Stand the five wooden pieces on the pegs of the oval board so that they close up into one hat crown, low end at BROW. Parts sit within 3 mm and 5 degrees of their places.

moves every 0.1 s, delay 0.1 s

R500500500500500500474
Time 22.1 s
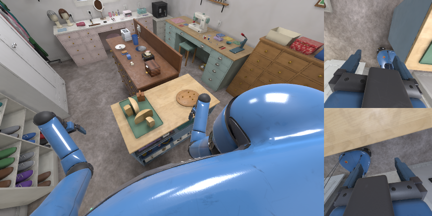C555 R568692363500600500589500546094e548650288 L360671313500600500589500546094e412635258

R491499500500504500500
R476497500500509500500
R461495499500515500500
R452494499500519500500
R448494499500521501500
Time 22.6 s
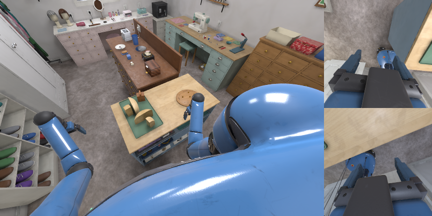C555 R555690363501600500595499530094e546650286 L360671313500600500589500546094e412635258

R447493499500522501500
R448493499500522501500
R448493499500523501500
R447493498500523501500
R447493498500523501500
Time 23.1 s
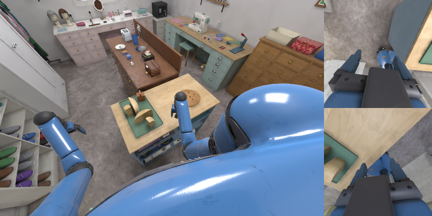C555 R526687362501600500599499488068e541650286 L360671313500600500589500546094e412635258

R447493498500523501500
R447494498500523501500
R447495498500523501500
R447495498500523501500
R449496498500521501500
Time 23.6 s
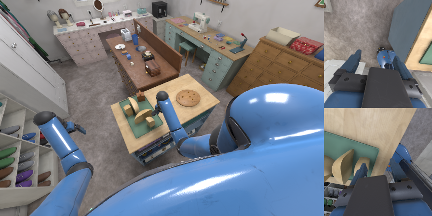C555 R498684361501600500585500447068e533648291 L360671313500600500589500546094e412635258

R453497498500518501500
R461497499500514501500
R470498499500508501500
R481499499500504501500
hold
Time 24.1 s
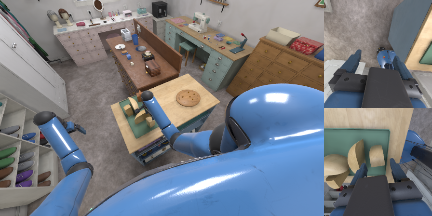C555 R476682359500600500568500427068e523645297 L360671313500600500589500546094e412635258

hold
hold
hold
R500511500
R500522500
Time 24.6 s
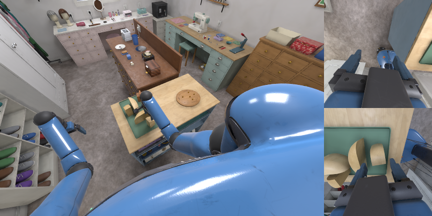C555 R475683360500600500568501426068e522644298 L360671313500600500589500546094e412635258

R500528500500499499500
R500530500
R501531500500500500500
R501530500
R500524500
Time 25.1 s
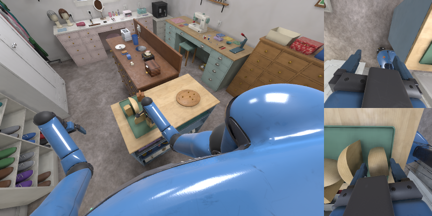C555 R476699360501600500568499427068e523645296 L360671313500600500589500546094e412635258

R500516499
R500507499
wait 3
R500500500500500500476
hold
hold
R500499500
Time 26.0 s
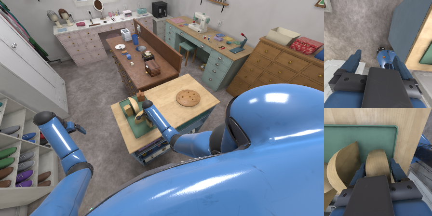C555 R475705359500600500568500427068e523645296 L360671313500600500589500546094e412635258

hold
hold
R501497501500499500500
R506486503500494500500
R512474506500488500500
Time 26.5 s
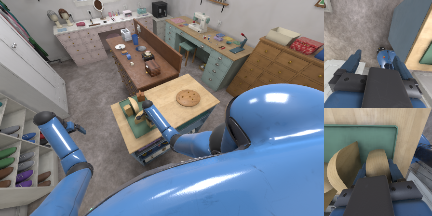C555 R476705360501600500569499427057e523645296 L360671313500600500589500546094e412635258

R522471511500478500500
R531474515500468500500
R536479518500464500500
R537483519500463500500
R537486520500462500500
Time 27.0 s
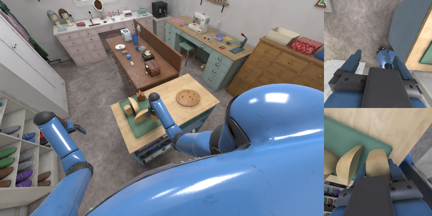C555 R489692367500600500594500466057e527646298 L360671313500600500589500546094e412635258

R537489520500462499500
R539491521500462499500
R541493522501462500500
R541496524501462500500
R542499525500462499500
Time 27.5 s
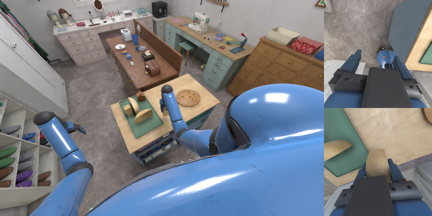C555 R510686378499600500593501536057e533644303 L360671313500600500589500546094e412635258

R542501525500462499500
R540501526501463500500
R540503526501463500500
R540504526501462499500
R540505527501462499500
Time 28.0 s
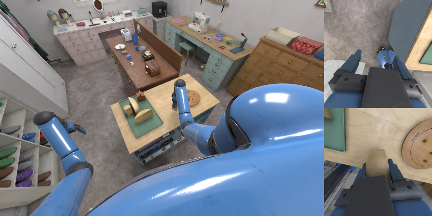C555 R532687393499600500547501588057e539640314 L360671313500600500589500546094e412635257

R538505527501463500500
R534505523500467500500
R529505520500472499500
R521504515501479499500
R514503511501485500500
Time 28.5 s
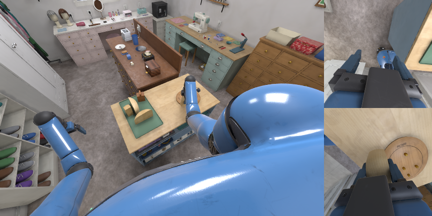C555 R552690406500600499484501599057e547631327 L360671313500600500589500546094e412635257

R508501505501492500500
hold
hold
R499499500
hold
